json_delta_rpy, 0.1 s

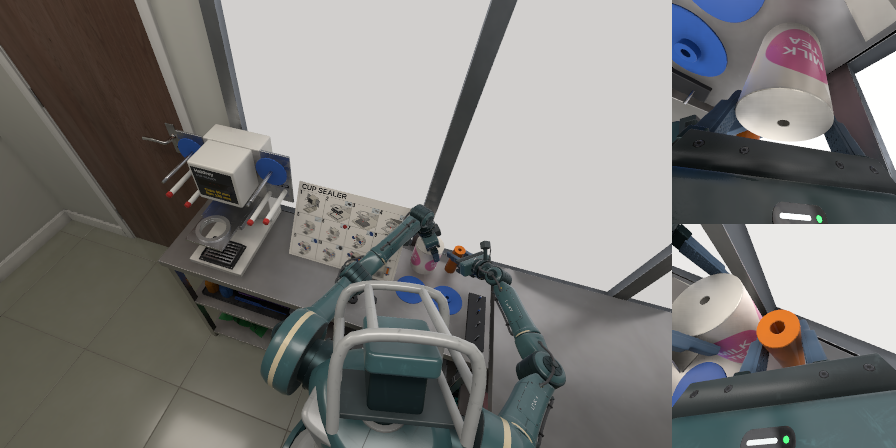R 706 -35 73, 54 68 -50, 78 -62 0, 37. L 673 53 90, 26 -29 -92, 75 66 0, 99. Base. Camera -147 17 1077, 57 30 -76, 50 -87 3

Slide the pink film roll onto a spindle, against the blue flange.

{"right": {"grip": 0.26}, "left": {"position": {"x": -2.7, "y": -0.7, "z": 13.6}, "rotation": {"roll": 0.2, "pitch": -0.6, "yaw": -0.2}, "grip": 0.81}}
